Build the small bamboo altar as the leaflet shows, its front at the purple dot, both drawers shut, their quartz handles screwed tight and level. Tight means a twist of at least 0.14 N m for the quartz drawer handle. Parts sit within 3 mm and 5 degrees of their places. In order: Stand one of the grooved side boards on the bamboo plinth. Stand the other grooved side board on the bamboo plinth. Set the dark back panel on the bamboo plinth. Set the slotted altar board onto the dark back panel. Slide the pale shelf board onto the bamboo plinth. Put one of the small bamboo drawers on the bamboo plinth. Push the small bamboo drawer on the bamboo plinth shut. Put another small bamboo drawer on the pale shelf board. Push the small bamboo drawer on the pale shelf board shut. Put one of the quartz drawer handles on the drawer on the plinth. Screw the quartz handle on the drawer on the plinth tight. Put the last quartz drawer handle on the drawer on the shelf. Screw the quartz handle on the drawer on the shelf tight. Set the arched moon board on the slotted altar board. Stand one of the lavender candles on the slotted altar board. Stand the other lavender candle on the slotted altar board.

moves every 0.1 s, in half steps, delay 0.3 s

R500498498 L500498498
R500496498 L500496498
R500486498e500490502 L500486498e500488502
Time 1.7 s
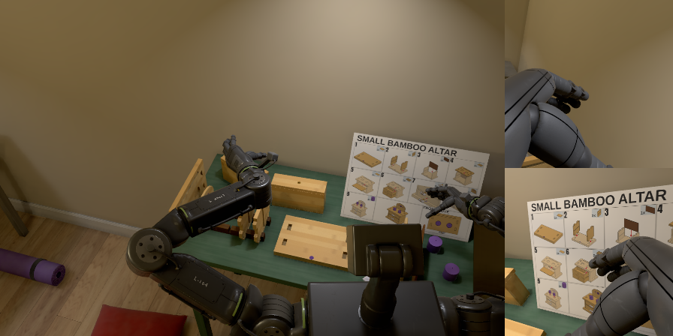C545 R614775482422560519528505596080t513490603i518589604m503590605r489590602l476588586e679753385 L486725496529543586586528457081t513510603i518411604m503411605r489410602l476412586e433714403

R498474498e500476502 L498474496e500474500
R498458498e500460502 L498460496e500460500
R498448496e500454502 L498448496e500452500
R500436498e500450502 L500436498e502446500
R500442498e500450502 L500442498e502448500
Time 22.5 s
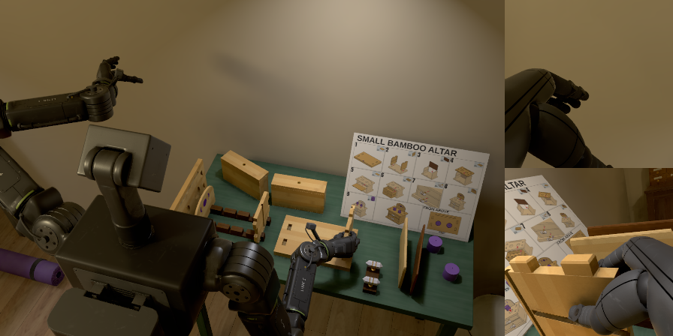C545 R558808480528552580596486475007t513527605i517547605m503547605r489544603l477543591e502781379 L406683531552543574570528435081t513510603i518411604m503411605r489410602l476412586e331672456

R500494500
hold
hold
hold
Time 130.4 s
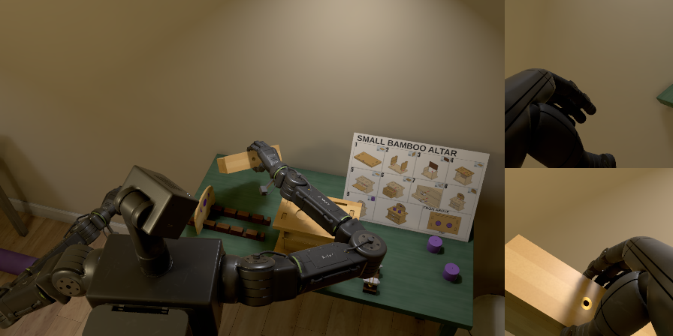C545 R488767526443555562480418554049t512507604i518568605m503568605r490569602l477573592e557768421 L381804521531571563469571436043t512489604i518433605m503433605r490433602l476431592e322783414

R541474354558510514500
R541482351555518511500
R539496350551528510500
R536508350546534508500
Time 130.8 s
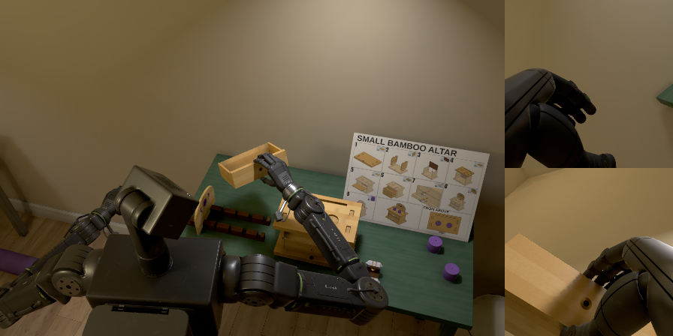C545 R495759500438523575486403518049t512507604i518568605m503568605r490569602l477573592e551786396 L381804521531571563469571436043t512489604i518433605m503433605r490433602l476431592e322783414

R532522351541540508500
R532534354537544507500e320518351
R532552362530548505500e320492368
R530570372523548503500e352460384
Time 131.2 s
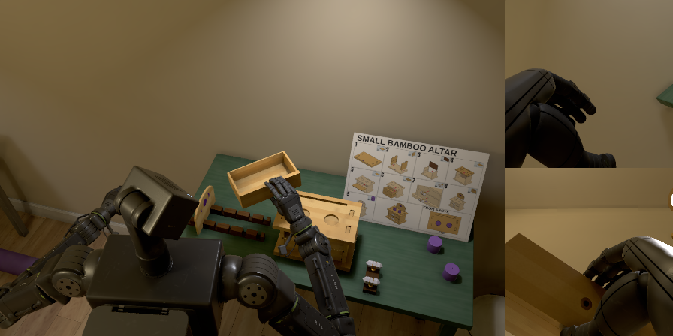C545 R501759478451500587491401495049t512507604i518568605m503568605r490568602l477573592e528797367 L381804521531571563469571436043t512489604i518433605m503433605r490433602l476431592e322784415

R531588388511548503500e381448409
R534602402504546504500
R533616422494538506500
R531626443487532510500
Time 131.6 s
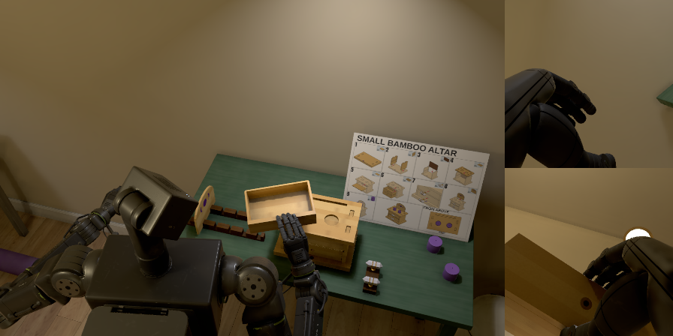C545 R508770452482483597490402481049t512507604i518568605m503568605r490568602l477573592e501792345 L381804521531571564469571436043t512489604i518433605m503433605r490433602l476431592e322783415

R528630463481522512500
R526626481478516515500t502525497i499488499
R523600501481510512500e508516514
R522568520e529518516
